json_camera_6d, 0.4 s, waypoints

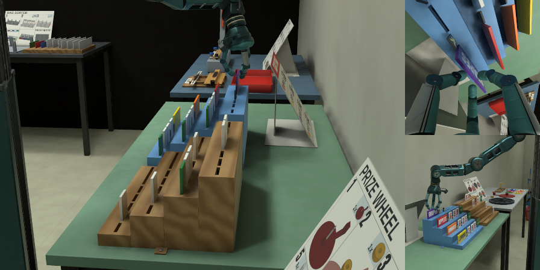R 121 -210 1683, 5 84 54, -40 -48 78, 26, tips 0 -22 152, 18 10 152, -19 11 153. Base. Camera 519, -1 -95 -30
{"arm": {"position": [0.121, -0.210, 1.683], "rotation": [-0.915, 0.254, -0.314, -0.401, -0.478, 0.782], "gripper": 0.026, "thumb": [0.000, -0.022, 0.152], "index": [0.018, 0.010, 0.152], "middle": [-0.019, 0.011, 0.153]}, "base": [0.000, 0.000, 0.000]}

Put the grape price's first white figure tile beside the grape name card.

{"arm": {"position": [0.111, -0.179, 1.536], "rotation": [-0.916, 0.233, -0.327, -0.399, -0.436, 0.807], "gripper": 0.033, "thumb": [0.000, -0.025, 0.152], "index": [0.022, 0.012, 0.152], "middle": [-0.022, 0.012, 0.153]}, "base": [0.000, 0.000, 0.000]}
